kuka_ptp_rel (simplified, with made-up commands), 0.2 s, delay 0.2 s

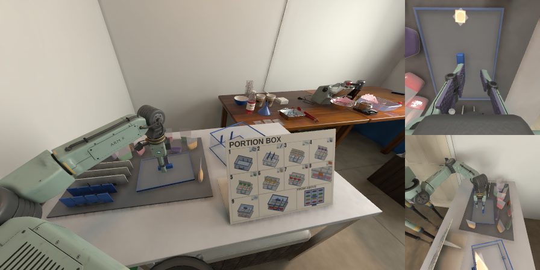R joints -57 101 82 112 -103 -93 40, 675 -2 74, 0 1 -100, -99 10 0, 34. Torso joints 618. Base. Camera 238 -30 543, 75 -27 -60, -34 -94 0

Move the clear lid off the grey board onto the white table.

PTP_REL {A1 0.68, A2 -1.58, A3 1.69, A4 -0.58, A5 1.85, A6 0.98, A7 0.00}
SET_base({forward 0.3, left -0.2, turn_left 0.00})
